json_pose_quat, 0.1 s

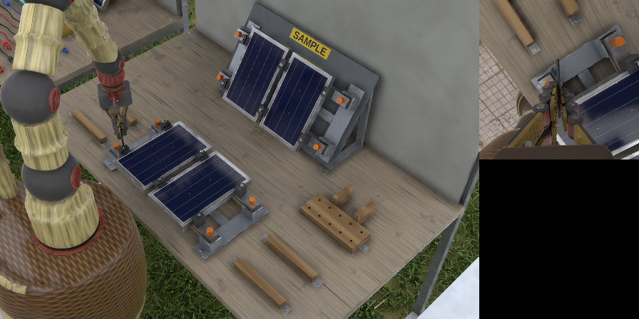R 359 271 132, 2 6 -100, 87 -49 -1, 3. Base. Camera -280 -1014 1475, 45 52 -73, 75 -66 0
{"arm": {"position": [0.359, 0.271, 0.132], "rotation": [0.019, -0.862, -0.507, -0.024], "gripper": 0.003}, "base": [0.000, 0.000, 0.000]}

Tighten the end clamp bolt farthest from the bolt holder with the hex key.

{"arm": {"position": [0.372, 0.257, 0.132], "rotation": [0.008, -0.959, -0.281, -0.028], "gripper": 0.000}}
